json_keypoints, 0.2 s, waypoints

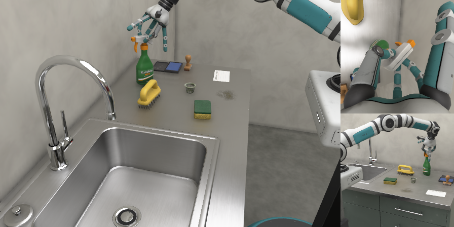R 808 -310 213, 50 31 -81, 68 -72 14, 21, tips 0 -18 146, 106 -34 135, 9 16 146, -10 16 145, -105 -34 136. Camera 396 866 607, 20 -82 -53, -97 -25 1
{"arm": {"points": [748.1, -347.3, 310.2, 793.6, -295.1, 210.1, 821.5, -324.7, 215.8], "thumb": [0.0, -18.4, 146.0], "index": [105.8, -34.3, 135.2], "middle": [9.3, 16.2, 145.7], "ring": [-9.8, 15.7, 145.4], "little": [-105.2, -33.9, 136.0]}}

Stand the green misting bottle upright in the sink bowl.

{"arm": {"points": [744.3, -345.7, 341.1, 795.4, -299.1, 242.2, 813.0, -317.9, 245.9], "thumb": [0.0, 4.1, 131.5], "index": [99.7, -32.3, 139.8], "middle": [0.0, -1.6, 133.9], "ring": [0.3, -0.5, 134.8], "little": [-99.3, -32.0, 140.4]}}
